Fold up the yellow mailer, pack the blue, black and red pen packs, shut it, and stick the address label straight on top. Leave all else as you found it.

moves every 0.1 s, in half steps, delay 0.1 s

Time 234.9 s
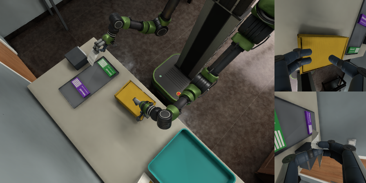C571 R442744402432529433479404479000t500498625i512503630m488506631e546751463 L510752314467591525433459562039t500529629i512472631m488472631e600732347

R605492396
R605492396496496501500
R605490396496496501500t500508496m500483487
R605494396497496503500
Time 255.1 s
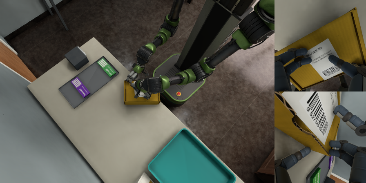C571 R494773362449550430473413458042t500469628i512528630m488527630e564754462 L513766342497600496415499552043t500528630i512464632m488472631e602742369

R503488497t500504500 L509494476t500501500i500504498
R502464518i500497499 L512478477i500482509
R495432542t500504499i500497499m500497499 L510456486i500479510m500498501
R483410564494500502500t500497501i500502500m500501500 L515448514500494500500i500483507
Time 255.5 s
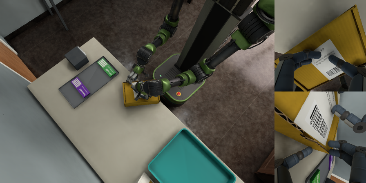C571 R495771361449549430472413460036t500474628i512526630m488527630e564754462 L513766339496600499415497552030t500529630i512489624m488473630e603742368

R469402579489500506500i500503501m500501501 L527458557500482500500
R466416576488500508500 L532476578499478498500
R475446552 L525490563
hold
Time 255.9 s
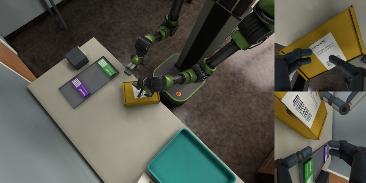C571 R491757371448545428473411463039t500472629i512527630m488528631e565754465 L517760344496600498411497546039t500529630i512473631m488472631e604743370

hold
L503500501502498499500
hold
hold
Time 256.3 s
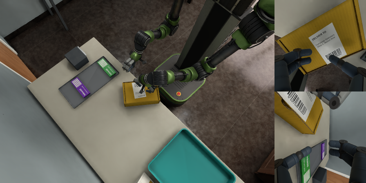C571 R489754374447543427475410465040t500471629i512528631m488528631e565754466 L518759348496600498410498543040t500529630i512473631m488472631e606744373

hold
R483472531493500504500 L521496537499488498500
R466448557487500511500 L536494572497478497500
R466448557487500511500 L549492606497468497500
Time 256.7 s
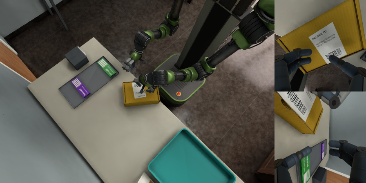C571 R489753375447543427475410465040t500471629i512528631m488528631e565754466 L518759349497600498409498541040t500529630i512473631m488472631e606745373

R481466538 L552494620497466497500
L546510624499474498500
L538526616499482498500
L525528582
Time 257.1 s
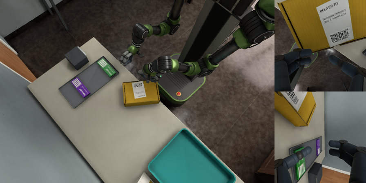C571 R484746382446536424479407471040t500471629i512528631m488528631e567754468 L526758367499600496403500525040t500529630i512473631m488472631e614749382

L515518548
hold
hold
hold
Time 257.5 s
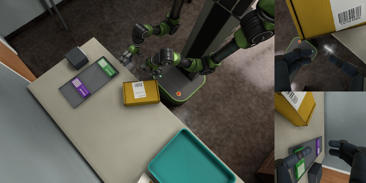C571 R484746382445536424479407471040t500471629i512528631m488528631e567754468 L529762377500600496402500521040t500529630i512473631m488472631e619751386

hold
L497536497500490500500
L491568492501480502500
L489574480500478500500
L492554469501482502500
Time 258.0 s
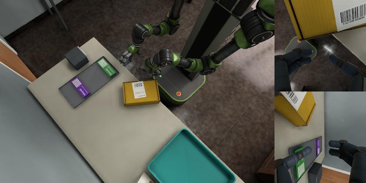C571 R484746382445536424479407471040t500471629i512528631m488528631e567754468 L528766377500600496402500518040t500529630i512473631m488472631e621751386

L499528458501492502500
L507512451500502500500
L514504441498512501500
L519500429498520501500
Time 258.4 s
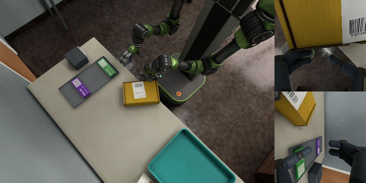C571 R484746382445536424479407471040t500471629i512528631m488528631e567754468 L527773371500600497401500511040t500529630i512473631m488472631e623752385

L519498416500530500500
L517498410500538500500
L510498406500544500500
L503498406501548502500
